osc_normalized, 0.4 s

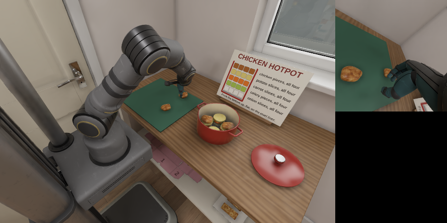R 496 54 102, 0 0 -100, 70 71 0, 26, tips 13 21 104, 18 59 105, 3 59 105. Base. Camera -33 -431 625, 49 56 -67, 72 -69 -4

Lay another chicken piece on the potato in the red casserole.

[-0.006, -0.002, -0.001, 0.002, -0.001, -0.022, 0.29, 0.000, -0.009, -0.004, 0.000, 0.005, -0.001, 0.005, 0.015, 0.000, 0.000, 0.000, 0.000]
